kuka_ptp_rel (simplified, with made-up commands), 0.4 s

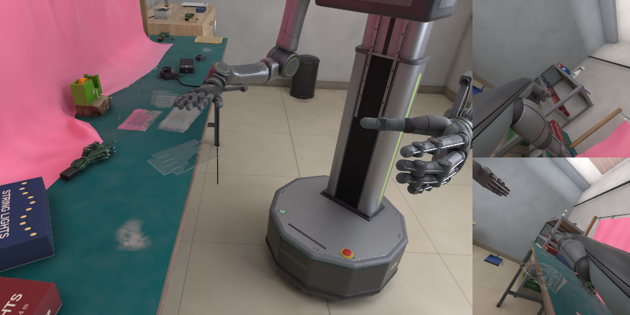R joints -3 8 100 71 -39 -60, 586 -172 785, 52 43 -74, 63 38 67, 35, tips 66 124 89, 32 171 115, 5 182 121, -21 172 116, -47 146 101. L joints -3 22 112 4 -13 104, 637 343 990, 76 -64 3, -64 -76 -11, 114, tips 18 13 147, 25 -124 148, 5 -124 149, -15 -125 145, -33 -123 122. Torso joints 764. Camera 1132 518 1232, -59 -61 -52, -73 68 3

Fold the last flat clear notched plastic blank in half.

R: PTP_REL {A1 -5.93, A2 -8.41, A3 -0.12, A4 19.46, A5 8.32, A6 -18.18}
